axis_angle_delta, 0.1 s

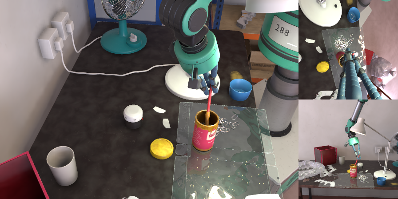R 593 41 188, -42 2 -91, -90 14 42, 13. Camera 1130 454 756, -44 -58 -68, -79 61 0

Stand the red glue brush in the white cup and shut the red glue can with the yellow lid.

position: -0.1 -0.1 0.7; gripper: 0.0
